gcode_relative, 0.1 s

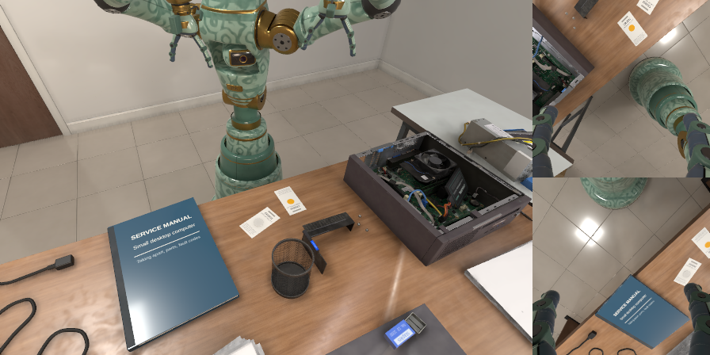R 358 32 328, 0 0 -100, 0 100 0, 83, tips 0 -50 96, 0 49 97. L 317 333 379, 0 0 -100, 0 -100 0, 83, tips 0 50 96, 0 -49 97. Camera 924 422 589, -68 -25 -69, -34 94 0

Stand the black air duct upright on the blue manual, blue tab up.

T1 G91 G1 X0.0 Y0.5 Z-11.6
T2 G91 G1 X1.3 Y0.1 Z-13.2 A0.0 B0.9 C0.0 S83.2
